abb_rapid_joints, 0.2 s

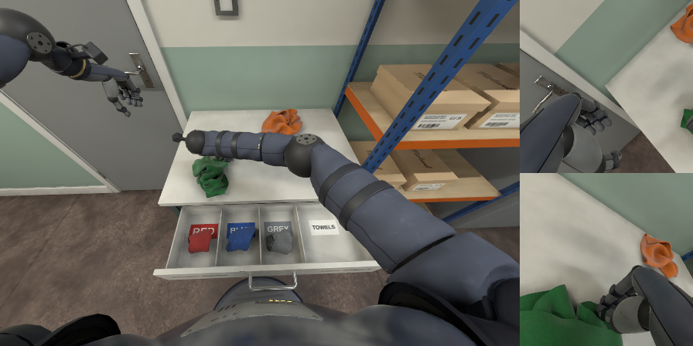R joints 77 -13 -99 51 -136 81 -82, 628 103 817, 4 -2 -100, 91 -42 4, 0, tips 13 45 123, 21 49 125, 2 55 127, -12 46 122, -28 49 109. L joints 108 58 -96 85 89 -64 16, 631 333 1063, 0 0 -100, -97 23 0, 37, tips 15 -21 124, 21 -72 126, 4 -73 126, -12 -73 122, -28 -75 109. Torso joints 645. Base. Head -5 52. Camera 124 -6 1350, 61 -5 -79, -9 -100 0
T_ROB_R: MoveAbsJ [77.5,-13.2,-98.8,51.1,-136.0,81.3,-81.9], vmax, fine, tool0;
T_ROB_R: g_MoveTo 0.0;
T_ROB_R: Set_thumb [13.1,44.6,123.4];
T_ROB_R: Set_index [20.6,49.3,125.1];
T_ROB_R: Set_middle [2.0,55.0,127.3];
T_ROB_R: Set_ring [-12.1,46.5,122.0];
T_ROB_R: Set_little [-27.9,48.9,109.5];
T_ROB_L: MoveAbsJ [108.0,57.9,-96.2,85.3,89.0,-64.0,15.8], vmax, fine, tool0;
T_ROB_L: g_MoveTo 36.9;
T_ROB_L: Set_thumb [15.2,-20.8,124.0];
T_ROB_L: Set_index [20.7,-72.5,125.7];
T_ROB_L: Set_middle [3.8,-72.8,125.7];
T_ROB_L: Set_ring [-12.5,-73.0,121.7];
T_ROB_L: Set_little [-27.6,-75.2,109.2];
Set_torso [645.2];
Set_base [0.0,0.0,0.0];
Set_head [-5.0,52.0];

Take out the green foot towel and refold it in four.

T_ROB_R: MoveAbsJ [78.3,-12.4,-97.9,51.8,-135.0,80.8,-83.6], vmax, fine, tool0;
T_ROB_R: Set_thumb [19.8,77.3,105.0];
T_ROB_R: Set_index [19.2,30.8,115.9];
T_ROB_R: Set_middle [4.9,40.6,119.2];
T_ROB_R: Set_ring [-12.1,46.4,122.0];
T_ROB_R: Set_little [-27.6,49.5,109.5];
T_ROB_L: MoveAbsJ [108.0,57.9,-96.2,85.3,89.0,-64.1,15.9], vmax, fine, tool0;
T_ROB_L: g_MoveTo 37.1;
T_ROB_L: Set_thumb [14.5,-19.9,124.1];
T_ROB_L: Set_middle [3.8,-72.5,125.5];
T_ROB_L: Set_ring [-12.5,-73.1,121.6];
T_ROB_L: Set_little [-27.6,-74.6,109.3];
Set_base [0.1,0.0,0.0];
Set_head [-4.9,52.0];
